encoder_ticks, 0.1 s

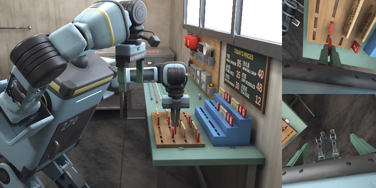R joints 160 30 -86 98 -53 107 -105, 415 -120 333, 0 0 -100, 0 -100 0, 110. L joints 117 51 -76 119 92 -100 3, 451 225 84, 1 0 -100, 90 43 1, 7. Torso joints 335. Base. Camera 795 -901 541, -39 88 -27, 91 41 -1
3863,2389,1070,3161,1442,3261,848,110,3381,2629,1180,3401,3093,908,2082,7,335,0,0,2048

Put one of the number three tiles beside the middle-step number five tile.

3865,2388,1071,3159,1443,3262,848,110,3454,2646,1195,3368,3163,862,2046,0,335,0,0,2048
